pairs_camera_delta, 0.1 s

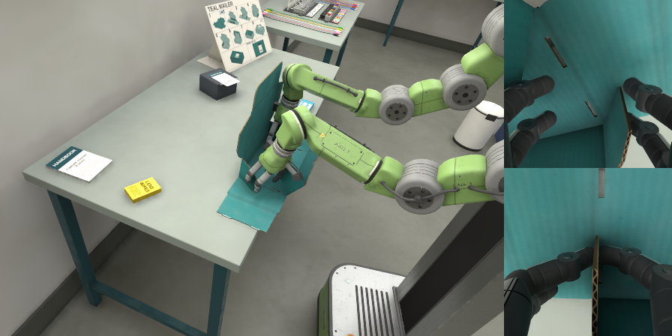R 97 -112 1212, -18 68 72, -39 62 -68, 0, tips 19 1 140, 18 15 144, -18 76 146, -18 -38 146. L 33 34 999, -32 56 76, -73 37 -58, 60, tips 18 38 146, 18 -38 147, -18 -38 147, -18 39 147. Base. Camera 1506, 13 -75 -65

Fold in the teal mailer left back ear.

R: position x=+1 y=+17 z=+13 rotation rx=+2.4 ry=+2.1 rz=-1.8 thumb thumb_x=+0 thumb_y=+11 thumb_z=-6 index index_x=+0 index_y=-14 index_z=-5 middle middle_x=+0 middle_y=-11 middle_z=+5 ring ring_x=+0 ring_y=-1 ring_z=+0 | L: position x=+5 y=-9 z=+14 rotation rx=-1.1 ry=-6.0 rz=-9.2 grip=+1 thumb thumb_x=+0 thumb_y=+0 thumb_z=+0 index index_x=+0 index_y=-1 index_z=+0 middle middle_x=+0 middle_y=+0 middle_z=+0 ring ring_x=+0 ring_y=-3 ring_z=-1 | base forward=+0 left=+0 turn_left=+0.0
